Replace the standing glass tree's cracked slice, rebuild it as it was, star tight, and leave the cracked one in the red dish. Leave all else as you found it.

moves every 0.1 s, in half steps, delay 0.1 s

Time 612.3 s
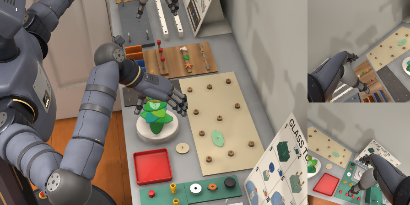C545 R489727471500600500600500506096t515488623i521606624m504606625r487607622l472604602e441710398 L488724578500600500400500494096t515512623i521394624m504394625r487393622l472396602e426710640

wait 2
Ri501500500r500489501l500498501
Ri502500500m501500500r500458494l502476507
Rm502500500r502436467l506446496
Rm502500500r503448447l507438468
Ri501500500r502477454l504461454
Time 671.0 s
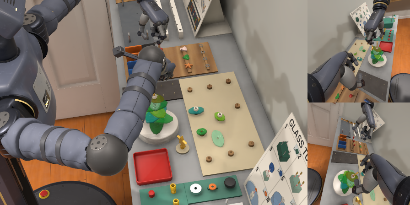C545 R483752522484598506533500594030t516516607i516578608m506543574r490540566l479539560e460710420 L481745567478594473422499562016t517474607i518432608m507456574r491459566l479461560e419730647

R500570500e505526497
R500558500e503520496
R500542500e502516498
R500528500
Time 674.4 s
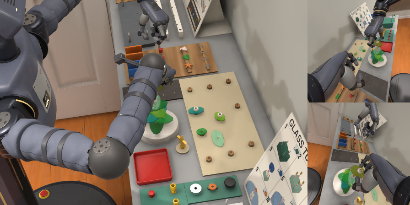C545 R483755522484599506533500594019t517523606i517570608m506545563r490542556l478541551e460712420 L481745567478594473422499562016t517474607i518432608m507456574r491459566l479461560e419730647

R510460489500504502500 L500492488
R525474477500510500500 L502484474
R546494456500520500500 L502484444
R568512435500528500500 L504488412
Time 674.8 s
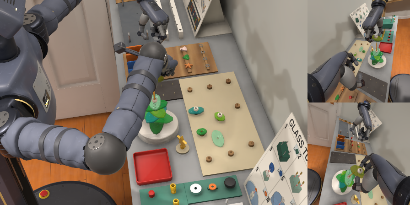C545 R485746520484599506536500593019t517523606i517570608m506545563r490543556l478541551e459709419 L481743565478594473422499562016t517474607i518432608m507456574r491459566l479461560e422729645

R582532420500532500500e477516461 L506496384500502498500
R588550415500532500500e479522463 L506504370e579482438
R586566419500532500500e484530468 L503514373e574482433
R577580426500532500500e487534474 L503520387e565490438
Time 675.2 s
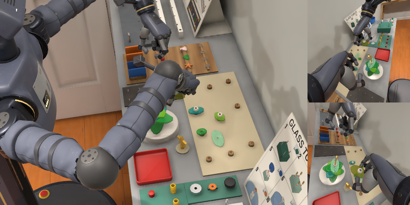C545 R500751506485598509554500584019t517523606i517570608m506545563r490543556l478541551e454713411 L482742545478594474422499563016t517474607i518432608m507456574r491459566l479461560e437726635

R568594435500534500500e491538479 L501526419
R558604443498532498500e494536485 L501530452
R544610460498528498500e501538494 L501538478
R530610474500524498500e506538501 L499548496
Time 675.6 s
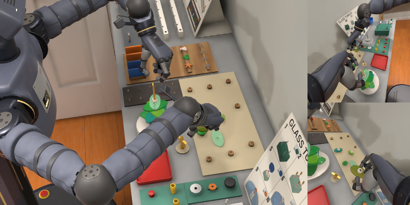C545 R517769490487598513573500568019t517523606i517570608m506545563r490543556l478541551e453721407 L482747523478594474422499563016t517474607i518432608m507456574r491459566l479461560e448725624

R516594486500516498500 L500556502
R507570495500508498500 L500560502
R500544500500504500500 L500560500
R498524500 L500556500
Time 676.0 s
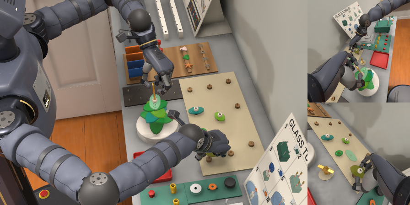C545 R523793485490598515583500556019t517523606i517570608m506545563r490543556l478541551e454728407 L483760522478594474422499563016t517474607i518432608m507456574r491459566l479461560e447731624

R500512502 L500542502
R500506502 L498526502
L498514500
L500508500
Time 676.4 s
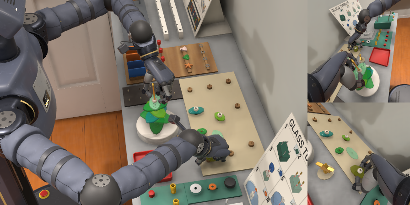C545 R523797485490598515583500555019t517523606i517570608m506545563r490543556l478541551e454730407 L483768522478594474422500563016t517474607i518432608m507456574r491459566l479461560e447736625

hold
hold
R500500500 Li499501500
Lt500500499
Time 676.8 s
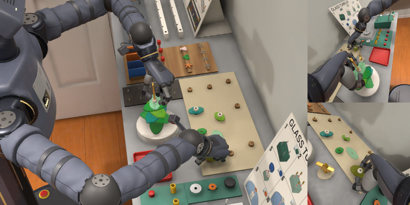C545 R523797485490598515583500555019t517523606i517570608m506545563r490543556l478541551e454730407 L483770522478594474422500563016t517475607i518432608m507456574r491459566l479461560e446737625

hold
hold
hold
Lt499499500
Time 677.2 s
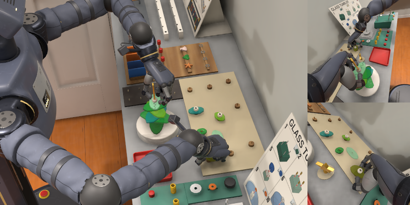C545 R523797485490598515583500555019t517523606i517570608m506545563r490543556l478541551e454730407 L483770522478594474422500563015t518474606i517432608m507456574r491459566l479461560e446737625

Li499500500
hold
Lt499500501i499499500
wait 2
Lt500501501
